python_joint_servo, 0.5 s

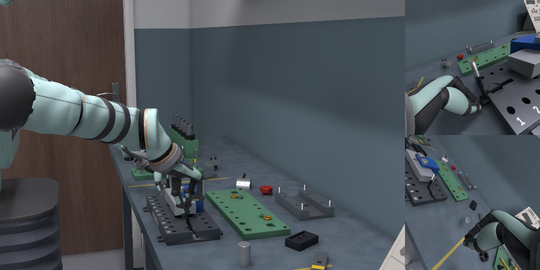R joints 50 97 -60 126 76 -48 55, 427 -325 155, 0 0 -100, 96 26 0, 0, tips 12 32 105, 16 41 105, 6 37 60. L joints 48 63 -72 105 40 -32 98, 484 176 17, 0 -50 -87, -100 0 0, 0, tips 13 -33 105, 14 -43 105, 6 -37 62. Torso joints 312. Base. Camera 206 -1239 500, 26 94 -20, 96 -27 -1
right.servo_j([0.871, 1.685, -1.039, 2.194, 1.334, -0.839, 0.965])
right.gripper.move(0.000)
right.move_thumb(0.012, 0.032, 0.105)
right.move_index(0.016, 0.041, 0.105)
right.move_middle(0.006, 0.037, 0.060)
left.servo_j([0.835, 1.107, -1.264, 1.832, 0.702, -0.559, 1.715])
left.gripper.move(0.000)
left.move_thumb(0.013, -0.033, 0.105)
left.move_index(0.014, -0.043, 0.105)
left.move_middle(0.006, -0.037, 0.062)
torso.move(0.312)
base.move(0.000, 0.000, 0.000)

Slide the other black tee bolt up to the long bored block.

right.move_thumb(0.012, 0.035, 0.104)
right.move_index(0.016, 0.042, 0.105)
left.servo_j([0.851, 1.080, -1.275, 1.837, 0.681, -0.593, 1.762])
left.move_thumb(0.014, -0.039, 0.102)
left.move_index(0.015, -0.037, 0.103)
left.move_middle(0.006, -0.037, 0.058)
